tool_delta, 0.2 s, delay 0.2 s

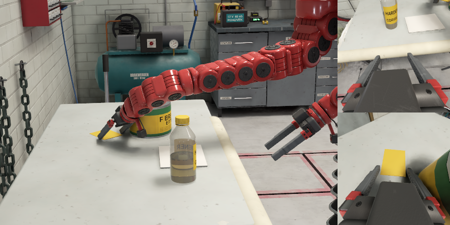R -212 562 1791, -49 64 59, 77 0 64, 80. L 274 500 1403, -79 62 -2, -3 0 100, 80. Camera 1501, -1 26 96, 100 2 0

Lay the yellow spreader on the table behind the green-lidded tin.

R505498493500500500501 L499500501499500523501
